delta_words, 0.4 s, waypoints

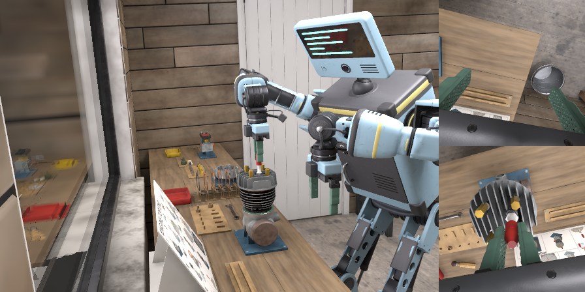R 114 354 1322, 0 100 0, 18 0 -98, 18. L 260 408 1027, -1 100 1, 19 1 -98, 110. Base. Camera 672, -1 23 97, 100 6 0

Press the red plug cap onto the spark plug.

R down 5 close 18 L right 0 B500500500
